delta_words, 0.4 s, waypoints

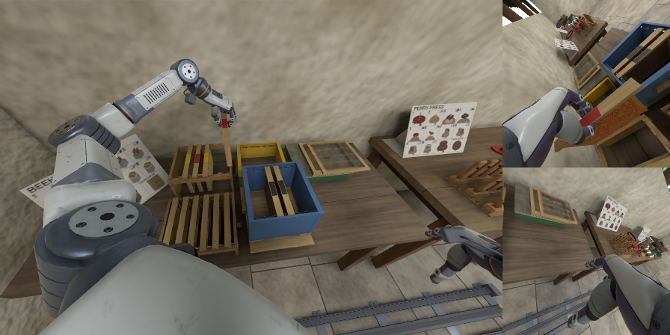R 445 438 130, 0 100 0, 58 0 81, 96, tips 15 -12 123, 24 106 124, 7 107 125, -10 40 66, -22 39 60. L -108 366 606, -2 99 15, -99 0 -13, 18, tips 15 -30 124, 23 -64 125, 5 -63 125, -10 -42 56, -22 -42 51. Base. Head 36 46. Camera 742, 0 72 70, 100 0 0

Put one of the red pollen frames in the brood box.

R right 0t500501500i500500500m500500500r500500500l500500500 L right 62 up 4 near 84 tipaway 0 close 15t502477491i498512496m500511495r500499500l501500500 B500500500 E499500
